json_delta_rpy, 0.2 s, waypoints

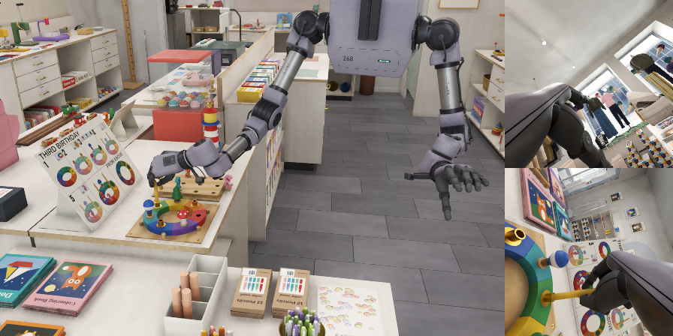R 541 -580 112, -25 -60 -76, 74 -62 25, 0, tips 15 37 125, 21 59 126, 5 44 70, -11 41 62, -27 39 56. L 602 333 269, 84 29 -45, -42 -16 -89, 96, tips 15 12 123, 26 -105 124, 5 -106 125, -16 -106 122, -40 -102 103. Base. Camera 1654 290 779, -83 -38 -41, -42 91 -1

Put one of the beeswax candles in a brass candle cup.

{"right": {"position": {"x": 0.0, "y": 0.0, "z": 7.0}, "grip": 0.01, "thumb": {"thumb_x": 0.9, "thumb_y": 4.6, "thumb_z": -1.1}, "index": {"index_x": 0.1, "index_y": -4.5, "index_z": -1.3}, "ring": {"ring_x": 0.1, "ring_y": 0.1, "ring_z": 0.0}, "little": {"little_x": 0.3, "little_y": -1.0, "little_z": 1.3}}, "left": {"rotation": {"roll": -0.5, "pitch": 0.3, "yaw": 0.3}}, "base": {"forward": 0.0, "left": -0.3, "turn_left": 0.0}}
